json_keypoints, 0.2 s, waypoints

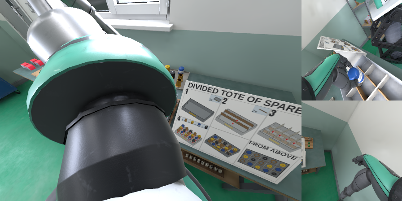R 418 -310 527, 0 0 -100, 100 0 0, 96, tips 15 -12 123, 21 106 124, 4 106 125, -13 107 122, -28 104 102. L 173 407 148, 6 -8 -99, -45 89 -10, 23, tips 15 -20 124, 15 -72 125, 6 -45 63, -10 -42 56, -22 -41 51. Base. Head 71 48. Camera 62 74 532, 15 63 -76, 94 -33 -8
{"right": {"points": [417.1, -309.7, 646.8, 359.6, -310.2, 526.5, 475.6, -310.0, 527.0], "thumb": [15.0, -12.0, 123.1], "index": [21.1, 105.6, 124.2], "middle": [4.0, 106.3, 125.3], "ring": [-12.5, 106.7, 121.6], "little": [-28.1, 104.4, 102.2]}, "left": {"points": [166.5, 416.9, 266.9, 163.5, 426.1, 145.4, 183.1, 387.5, 149.7], "thumb": [15.2, -20.1, 124.1], "index": [15.1, -72.3, 125.1], "middle": [6.4, -44.8, 62.7], "ring": [-9.8, -42.1, 56.2], "little": [-21.7, -41.1, 51.2]}, "base": [0.0, 0.0, 0.000], "head": [1.234, 0.844]}

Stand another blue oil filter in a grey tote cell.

{"right": {"thumb": [14.9, -12.0, 123.1]}, "left": {"points": [139.0, 404.5, 264.7, 138.5, 406.3, 143.9, 146.7, 379.4, 146.7], "thumb": [16.0, -31.9, 122.1], "index": [16.2, -61.9, 123.0], "middle": [6.5, -44.8, 62.6], "ring": [-9.9, -42.3, 55.9], "little": [-21.2, -40.6, 51.3]}}
